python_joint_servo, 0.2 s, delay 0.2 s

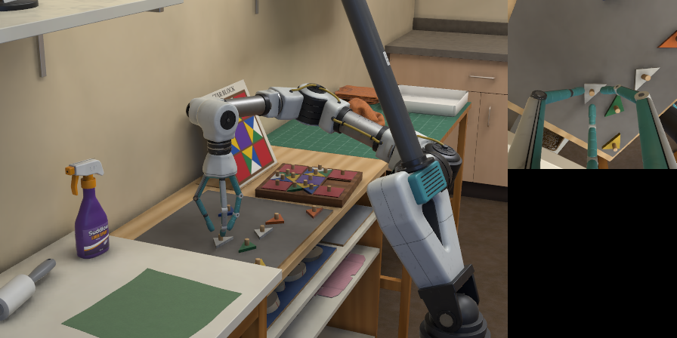R joints 133 6 -91 80 -73 94 60, 579 138 808, 0 0 -100, -97 -25 1, 35, tips 0 -24 199, 21 12 200, -21 12 200. Torso joints 72. Base. Camera -508 1644 1590, 52 -79 -32, -84 -55 0
arm.servo_j([2.319, 0.109, -1.587, 1.403, -1.274, 1.641, 1.048])
arm.gripper.move(0.035)
arm.move_thumb(0.000, -0.024, 0.199)
arm.move_index(0.021, 0.012, 0.200)
arm.move_middle(-0.021, 0.012, 0.200)
torso.move(0.072)
base.move(0.000, 0.000, 0.000)

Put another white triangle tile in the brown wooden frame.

arm.servo_j([2.316, 0.110, -1.614, 1.419, -1.283, 1.608, 1.055])
arm.gripper.move(0.018)
arm.move_thumb(0.000, -0.014, 0.199)
arm.move_index(0.011, 0.007, 0.200)
arm.move_middle(-0.011, 0.007, 0.200)
